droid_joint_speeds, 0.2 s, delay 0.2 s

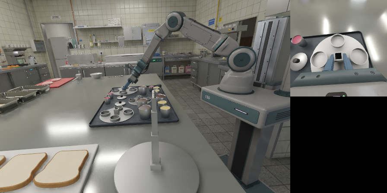R joints 46 53 -9 87 85 28 -107, 557 -501 886, 63 -19 -75, -30 -96 0, 27. Torso joints 546. Camera 728 522 1170, -29 -90 -33, -95 32 -5

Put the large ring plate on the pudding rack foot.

[-0.15, -0.40, 0.01, 0.36, -0.20, 0.11, -0.02, 0.99, 0.001]
